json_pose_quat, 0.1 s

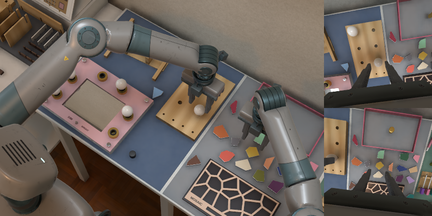R 603 -355 892, 0 0 -100, -9 -100 0, 52. L 641 -143 872, 0 0 -100, -8 -100 0, 52. Base. Camera -43 -431 2226, 40 25 -88, 51 -86 -2
{"right": {"position": [0.603, -0.355, 0.892], "rotation": [0.001, -0.999, 0.044, -0.002], "gripper": 0.052}, "left": {"position": [0.641, -0.143, 0.872], "rotation": [0.001, -0.999, 0.042, 0.003], "gripper": 0.052}, "base": [0.000, 0.000, 0.000]}

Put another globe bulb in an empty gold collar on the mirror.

{"left": {"position": [0.641, -0.143, 0.860]}}
